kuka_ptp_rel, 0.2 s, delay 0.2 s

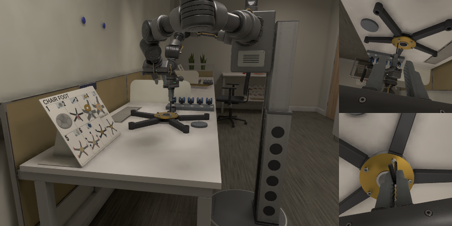R joints 103 4 -131 102 -46 5 -155, 481 -80 157, 0 3 -100, 35 94 3, 5. L joints 99 67 -107 116 -45 28 57, 450 267 306, 0 -71 -71, 100 0 0, 30. Torso joints 796. Base. Camera 142 1365 429, 23 -94 -24, -97 -23 0

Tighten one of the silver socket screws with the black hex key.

R: PTP_REL {A1 0.00, A2 -0.18, A3 -0.07, A4 -0.17, A5 -0.04, A6 0.18, A7 -0.36}
R: GRIP(0.0)
L: PTP_REL {A1 -0.03, A2 0.11, A3 -0.04, A4 -0.11, A5 0.00, A6 0.14, A7 -0.20}
